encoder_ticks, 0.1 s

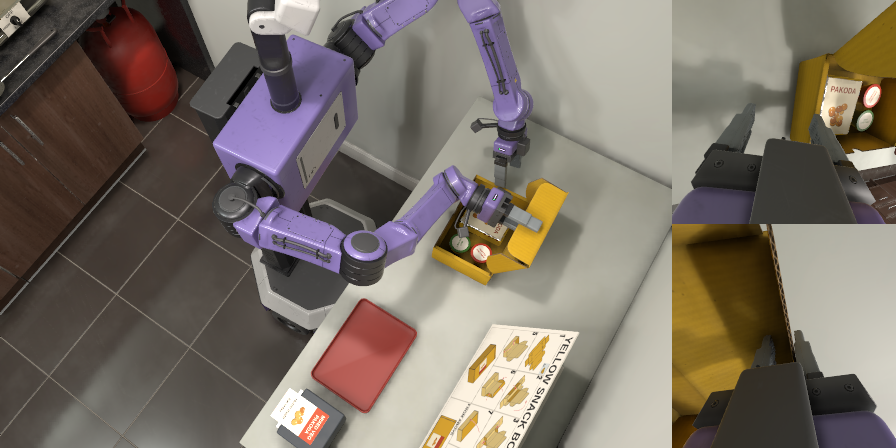R joints 95 0 65 86 -140 -100 55, 633 72 204, 100 -3 -9, 9 -1 100, 30. L joints 138 34 9 109 -23 -25 9, 518 254 73, 24 -30 -92, -11 -95 28, 79. Torso joints 780. Base. Camera 607 -582 1531, -26 31 -91, 87 50 -8
3124,2053,2789,3024,454,914,2670,30,3620,2440,2154,3285,1791,1762,2153,79,780,0,0,2048

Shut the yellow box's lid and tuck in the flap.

3156,2078,2853,3054,581,945,2576,50,3607,2408,2147,3284,1780,1778,2159,78,778,0,0,2048
